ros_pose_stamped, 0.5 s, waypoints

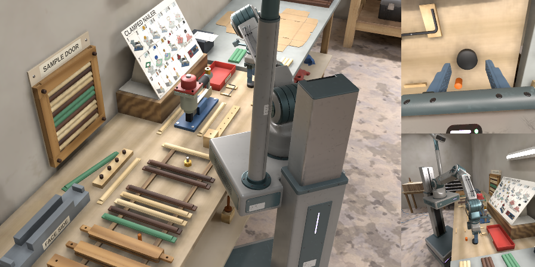R 688 -162 47, 0 0 -100, 74 -67 0, 60. Base. Camera -1114 654 1179, 77 -24 -59, -31 -95 -1
pose: {position: {x: 0.6882, y: -0.1622, z: 0.0471}, orientation: {x: 0.915, y: 0.404, z: 0.000, w: 0.001}}
gripper: {position: 0.0601}
base: {forward: 0.0000, left: 0.0000, turn_left: 0.000}

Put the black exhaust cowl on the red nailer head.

pose: {position: {x: 0.6872, y: -0.1602, z: 0.0167}, orientation: {x: 0.915, y: 0.404, z: 0.000, w: 0.000}}
gripper: {position: 0.0561}
base: {forward: -0.0001, left: 0.0000, turn_left: 0.000}
